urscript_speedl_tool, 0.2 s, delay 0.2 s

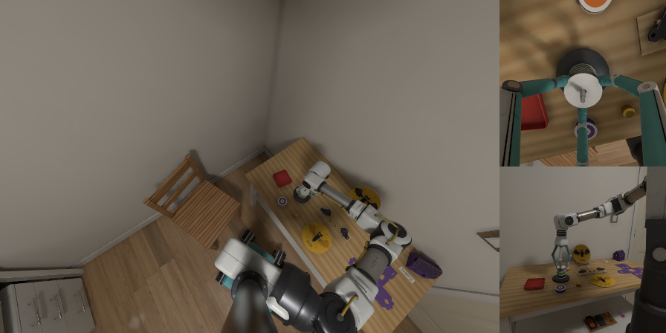R 327 1139 387, 0 100 0, -23 0 -97, 36, tips 0 -25 199, 20 12 199, -21 11 199. Base. Camera 1213, 0 90 44, 100 0 0

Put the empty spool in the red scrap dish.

speedl(in_tool([-0.001, 0.006, -0.126, 0.00, 0.00, 0.00]), a=5)
rq_move(225)
set_thumb([0.000, 0.000, 0.000])
set_index([0.000, 0.000, 0.000])
set_middle([0.000, 0.000, 0.000])
set_base([0.000, 0.000, 0.00])
